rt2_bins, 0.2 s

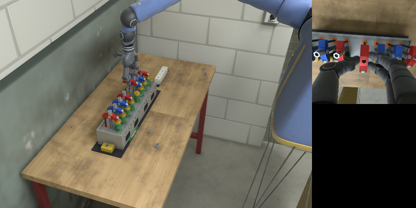R 913 -178 227, 0 0 -100, 4 -100 0, 18, tips 0 -20 176, 15 20 178, -15 20 178. Base. Camera 250 1156 1162, 29 -75 -60, -93 -36 0

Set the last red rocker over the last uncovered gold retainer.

0 128 128 123 127 128 128 250 128 128 128 128 128 128 128 128 128 128 128 128
